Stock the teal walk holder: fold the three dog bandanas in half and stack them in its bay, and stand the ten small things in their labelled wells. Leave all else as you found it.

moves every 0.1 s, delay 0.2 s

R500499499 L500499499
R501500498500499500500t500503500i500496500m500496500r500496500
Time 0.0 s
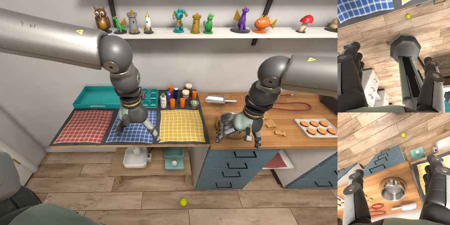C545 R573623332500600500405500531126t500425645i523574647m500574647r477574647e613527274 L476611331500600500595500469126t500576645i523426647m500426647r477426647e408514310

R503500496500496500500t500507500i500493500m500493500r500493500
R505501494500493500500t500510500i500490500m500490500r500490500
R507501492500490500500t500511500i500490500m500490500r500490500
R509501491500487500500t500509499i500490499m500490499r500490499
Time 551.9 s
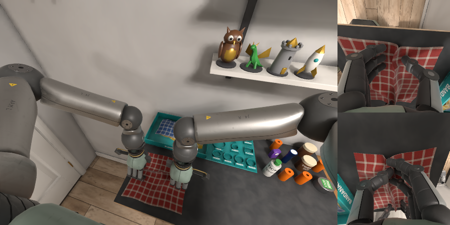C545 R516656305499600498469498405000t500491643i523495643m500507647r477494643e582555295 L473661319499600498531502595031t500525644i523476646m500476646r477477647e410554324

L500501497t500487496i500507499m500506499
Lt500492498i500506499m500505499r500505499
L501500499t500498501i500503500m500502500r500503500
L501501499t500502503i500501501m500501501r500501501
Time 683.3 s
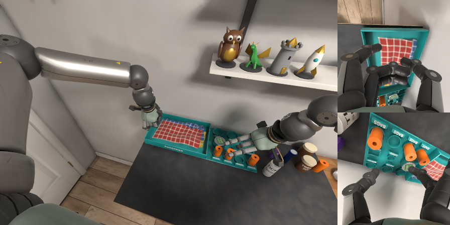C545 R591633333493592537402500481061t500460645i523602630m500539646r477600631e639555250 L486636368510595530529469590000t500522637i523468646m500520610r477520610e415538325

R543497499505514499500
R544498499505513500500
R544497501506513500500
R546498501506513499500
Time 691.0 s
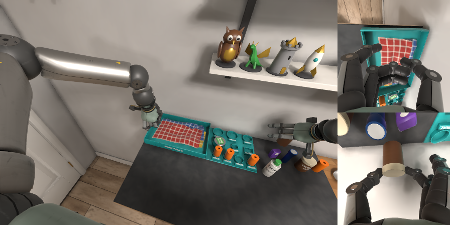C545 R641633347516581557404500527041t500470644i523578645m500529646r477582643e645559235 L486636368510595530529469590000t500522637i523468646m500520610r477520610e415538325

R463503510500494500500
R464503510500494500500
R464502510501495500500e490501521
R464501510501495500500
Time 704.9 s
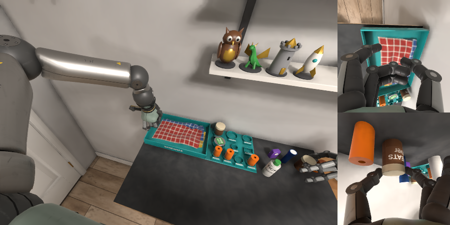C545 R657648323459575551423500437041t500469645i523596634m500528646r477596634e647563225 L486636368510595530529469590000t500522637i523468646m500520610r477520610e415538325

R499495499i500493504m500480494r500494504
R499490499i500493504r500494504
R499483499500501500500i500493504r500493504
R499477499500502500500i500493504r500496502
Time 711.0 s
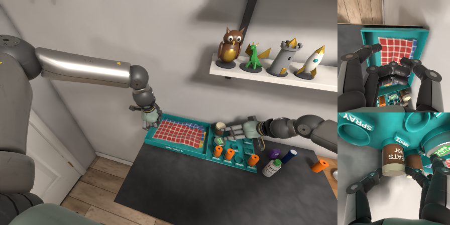C545 R591647366474575560408500461041t500470645i523578645m500528646r477581644e636569255 L486636368510595530529469590000t500522637i523468646m500520610r477520610e416538325

R500499498
hold
Rt500509498m500486497
Rt500503499m500496499
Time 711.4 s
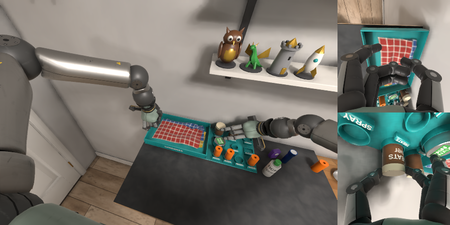C545 R591647366474575560408500461041t500470645i523578645m500528646r477581644e636568255 L486636368510595530529469590000t500522637i523468646m500520610r477520610e416538324

Rt500499500m500501500
hold
Rt500499500
Rt500499500m500501500
Rt500496500m500503500
Rt500493500i500509495m500506500r500508495
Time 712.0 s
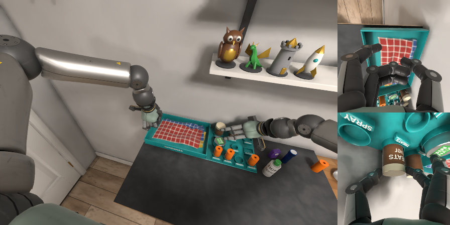C545 R591647366474576560408500461045t500468645i523578645m500531646r477581644e636568255 L486636368510595530529469590000t500522637i523468646m500520610r477520610e416538324

Rt500494500i500514492r500513492
Rt500496500i500516491r500514492
Ri500515490r500513491
Ri500511492r500510492
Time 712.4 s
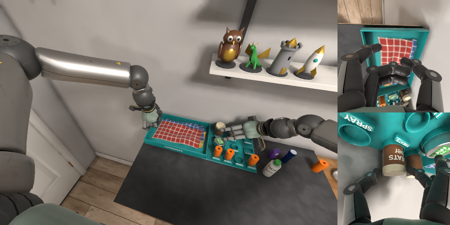C545 R591647366474576560408500461054t500463645i523585642m500535646r477587641e636569255 L486636368510595530529469590000t500522637i523468646m500520610r477520610e416538324

Ri500507494r500504496
Rr500504497
Ri500503497r500504496
Ri500503497r500504496
hold
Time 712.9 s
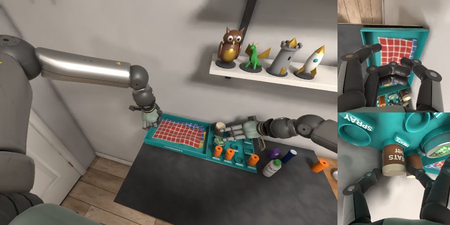C545 R591647366474576560408500461056t500462645i523600632m500536646r477598633e636569255 L486636368510595530529469590000t500522637i523468646m500520610r477520610e415538324

R500498499i500504497r500502498
R500491498
R500484498i500502498r500502498
R500480497500501500500
R501477492500502500500
R506478480500505499500r500504496
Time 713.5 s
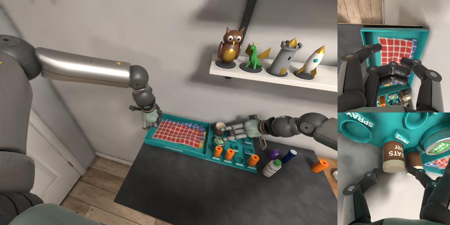C545 R592644365474576560408500461056t500462645i523603629m500536646r477596635e636567254 L486636368510595530529469590000t500522637i523468646m500520610r477520610e415538324

R512480468500507499500
R516484461500507500500
R518489459500506500500
R519493459500506500500
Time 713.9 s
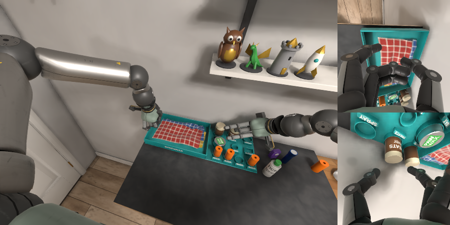C545 R594635357479576562406501467056t500462645i523602629m500536646r477595636e641563245 L486636368510595530529469590000t500522637i523468646m500520610r477520610e416538324

R518495461499506500500
R518497463499505500500
R519497463499505500500
R519498463499505500500
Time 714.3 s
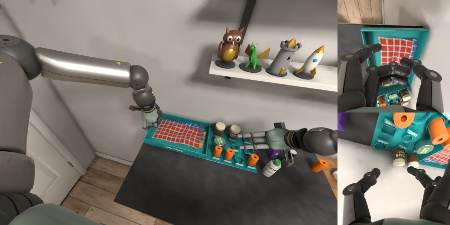C545 R603631340485576563403501476056t500462645i523602629m500536646r477595635e646562228 L486636368510595530529469590000t500522637i523468646m500520610r477520610e415538325

R516499465499505500500
R513503469499504500500
R510506475500503500500
R507509483500502500500
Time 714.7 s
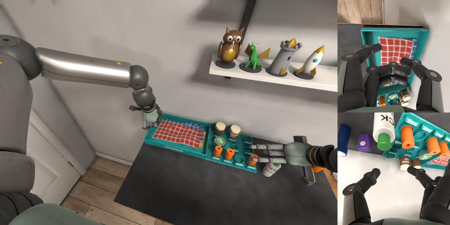C545 R611631325490577564401500484056t500462645i523602629m500536646r477595635e648561211 L486636368510595530529469590000t500522637i523468646m500520610r477520610e415538325

R504510490
R501506495
hold
hold
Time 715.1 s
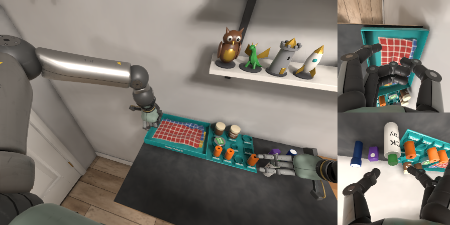C545 R615635317492577564401500487056t500462645i523602629m500536646r477595635e648561203 L486636369510595530529469590000t500522637i523468646m500520610r477520610e416538325

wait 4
R498499499
hold
hold
Rr500507494
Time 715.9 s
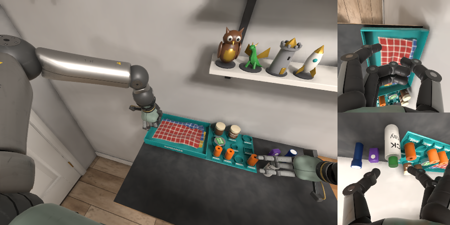C545 R615635317492577564401500487056t500462645i523602629m500536646r477595635e648561203 L486636369510595530529469590000t500522637i523468646m500520610r477520610e416538325

R500501500t500501500m500499500
R500504500t500504500i500499501m500493499r500506495
R499507499t500501500i500501500m500499500r500505496
R499508499500501500500t500503500i500499500m500496500
R500510500t500501500i500500499m500501500
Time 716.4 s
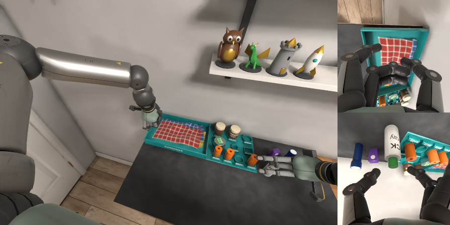C545 R615636317492577564401500487054t500463645i523602629m500535646r477599632e648561203 L486636369510595530529469590000t500522637i523468646m500520610r477520610e416538325

R500512499m500501500
R500511499i500502498
R499510499i500502498
R499507499
